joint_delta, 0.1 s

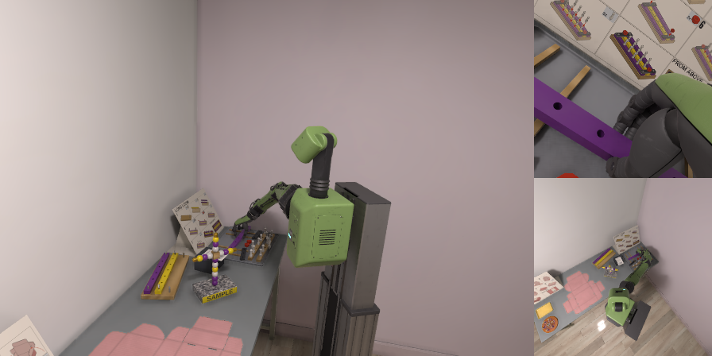R joints -51 75 39 34 97, 172 -767 53, 1 -1 -100, 88 -47 1, 24, tips 15 28 124, 23 67 125, 6 66 125, -10 41 57. Torso joints 721. Base. Camera 486 962 895, -25 -93 -26, -97 24 6

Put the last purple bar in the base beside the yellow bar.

R499501500501501485t501511498i499495498m500495498r500501499 T529 B500500500
